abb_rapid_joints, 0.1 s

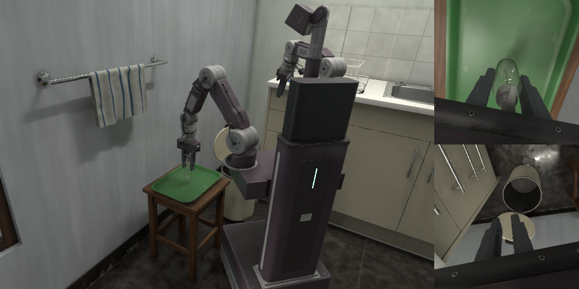R joints -12 -2 87 -4 76 -31, 411 -134 904, 32 -1 -95, -65 73 -23, 17. L joints 35 31 125 0 24 -83, 313 367 562, 0 0 -100, 74 67 0, 39. Torso joints 345. Camera -995 601 1296, 87 -25 -41, -25 -97 5
T_ROB_R: MoveAbsJ [-11.6,-1.8,87.2,-4.4,76.4,-31.4], vmax, fine, tool0;
T_ROB_R: g_MoveTo 16.9;
T_ROB_L: MoveAbsJ [35.2,31.1,124.7,-0.4,24.1,-82.8], vmax, fine, tool0;
T_ROB_L: g_MoveTo 39.0;
Set_torso [344.9];

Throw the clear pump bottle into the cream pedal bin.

T_ROB_L: MoveAbsJ [35.2,28.6,124.0,-0.3,27.5,-82.9], vmax, fine, tool0;
T_ROB_L: g_MoveTo 35.3;
